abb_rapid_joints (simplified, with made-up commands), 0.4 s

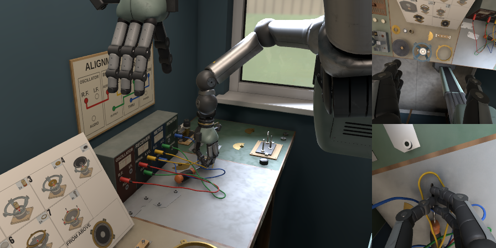R joints 89 50 -123 98 -56 -4 -29, 485 -314 23, 0 3 -100, -97 24 1, 2, tips 0 -5 142, 23 1 145, 0 15 146, -23 4 146. L joints -10 141 41 118 -78 54 -122, 401 272 495, 0 0 -100, 0 -100 0, 126, tips 0 76 145, 23 -74 147, 0 -74 147, -23 -74 147. Torso joints 843. Base. Camera 139 767 622, 34 -87 -37, -93 -36 0
T_ROB_R: MoveAbsJ [89.5,50.2,-122.8,98.3,-55.8,-3.5,-29.4], v10, fine, tool0;
T_ROB_R: g_MoveTo 2.2;
T_ROB_R: Set_thumb [0.0,-5.2,142.4];
T_ROB_R: Set_index [23.0,1.3,145.1];
T_ROB_R: Set_middle [0.0,14.7,145.8];
T_ROB_R: Set_ring [-23.0,4.2,146.0];
T_ROB_L: MoveAbsJ [-10.2,141.4,40.6,117.7,-78.0,53.6,-122.0], v10, fine, tool0;
T_ROB_L: g_MoveTo 126.1;
T_ROB_L: Set_thumb [0.0,75.7,144.9];
T_ROB_L: Set_index [23.0,-74.1,146.5];
T_ROB_L: Set_middle [0.0,-74.1,146.5];
T_ROB_L: Set_ring [-23.0,-74.1,146.5];
Set_torso [842.9];
Set_base [0.0,0.0,0.0];

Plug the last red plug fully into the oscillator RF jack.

T_ROB_R: MoveAbsJ [88.5,49.3,-121.2,94.7,-56.2,-2.1,-37.9], v50, fine, tool0;
T_ROB_R: g_MoveTo 2.6;
T_ROB_R: Set_thumb [0.0,-5.2,142.6];
T_ROB_R: Set_index [23.0,1.1,145.0];
T_ROB_R: Set_middle [0.0,14.9,145.7];
T_ROB_R: Set_ring [-23.0,2.6,145.4];
T_ROB_L: MoveAbsJ [-10.1,141.5,40.6,117.5,-78.1,53.7,-122.1], v10, fine, tool0;
Set_torso [842.1];
Set_base [0.1,0.1,0.0];
